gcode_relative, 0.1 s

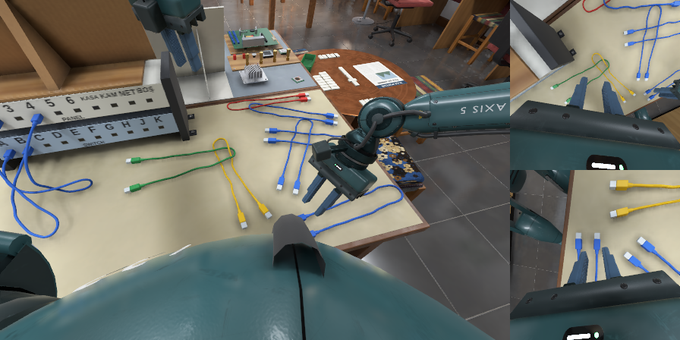R 348 -82 56, -31 34 -89, 74 67 0, 27. L 507 199 262, 17 -7 -98, -38 -93 0, 28. Base. Head 8 52. Camera 104 11 466, 61 9 -79, 14 -99 0

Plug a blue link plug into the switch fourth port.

T1 G91 G1 X0.1 Y1.9 Z-5.3 A2.5 B2.4 C0.3 S26.9
